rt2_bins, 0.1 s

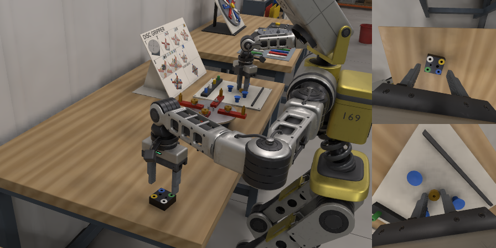R 368 -455 26, 0 0 -100, -83 56 0, 33. L 355 404 62, 0 0 -100, 98 -20 0, 65. Base. Camera 12 1158 662, 32 -83 -45, -92 -38 5

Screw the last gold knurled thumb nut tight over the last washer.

0 128 128 128 128 128 128 255 128 128 128 128 128 128 105 128 128 128
